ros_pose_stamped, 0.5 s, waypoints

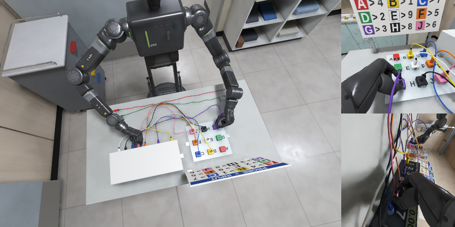R 566 -256 46, 84 0 -54, 0 100 0, 2, tips 15 34 124, 17 57 125, 7 45 63, -10 43 56, -22 42 51. L 540 258 63, 10 -54 -84, -99 -17 0, 1, tips 15 -36 124, 16 -59 125, 7 -45 63, -10 -43 56, -22 -42 51. Base. Camera 770 -48 1003, -36 3 -93, 19 98 -5
right_pose: {position: {x: 0.5662, y: -0.2563, z: 0.0465}, orientation: {x: 0.001, y: 0.878, z: -0.001, w: 0.479}}
right_gripper: {position: 0.0023}
right_thumb: {thumb_x: 0.0154, thumb_y: 0.0340, thumb_z: 0.1240}
right_index: {index_x: 0.0167, index_y: 0.0573, index_z: 0.1254}
right_middle: {middle_x: 0.0069, middle_y: 0.0452, middle_z: 0.0626}
right_ring: {ring_x: -0.0100, ring_y: 0.0429, ring_z: 0.0560}
right_little: {little_x: -0.0218, little_y: 0.0415, little_z: 0.0508}
left_pose: {position: {x: 0.5404, y: 0.2577, z: 0.0625}, orientation: {x: 0.734, y: -0.617, z: 0.219, w: 0.183}}
left_gripper: {position: 0.0015}
left_thumb: {thumb_x: 0.0146, thumb_y: -0.0355, thumb_z: 0.1235}
left_index: {index_x: 0.0160, index_y: -0.0587, index_z: 0.1255}
left_middle: {middle_x: 0.0068, middle_y: -0.0453, middle_z: 0.0628}
left_ring: {ring_x: -0.0105, ring_y: -0.0433, ring_z: 0.0559}
left_little: {little_x: -0.0221, little_y: -0.0421, little_z: 0.0508}
base: {forward: 0.0000, left: 0.0000, turn_left: 0.000}

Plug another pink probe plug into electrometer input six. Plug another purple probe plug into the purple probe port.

right_pose: {position: {x: 0.5721, y: -0.2575, z: 0.0485}, orientation: {x: 0.002, y: 0.878, z: -0.002, w: 0.479}}
right_gripper: {position: 0.0000}
right_thumb: {thumb_x: 0.0165, thumb_y: 0.0538, thumb_z: 0.1170}
right_index: {index_x: 0.0195, index_y: 0.0387, index_z: 0.1184}
right_middle: {middle_x: 0.0069, middle_y: 0.0452, middle_z: 0.0625}
right_ring: {ring_x: -0.0102, ring_y: 0.0431, ring_z: 0.0568}
right_little: {little_x: -0.0216, little_y: 0.0415, little_z: 0.0512}
left_pose: {position: {x: 0.5405, y: 0.2573, z: 0.0604}, orientation: {x: 0.734, y: -0.616, z: 0.217, w: 0.184}}
left_gripper: {position: 0.0000}
left_thumb: {thumb_x: 0.0165, thumb_y: -0.0535, thumb_z: 0.1171}
left_index: {index_x: 0.0187, index_y: -0.0403, index_z: 0.1180}
left_middle: {middle_x: 0.0068, middle_y: -0.0453, middle_z: 0.0627}
left_ring: {ring_x: -0.0102, ring_y: -0.0431, ring_z: 0.0560}
left_little: {little_x: -0.0215, little_y: -0.0416, little_z: 0.0513}
base: {forward: 0.0008, left: 0.0001, turn_left: 0.001}
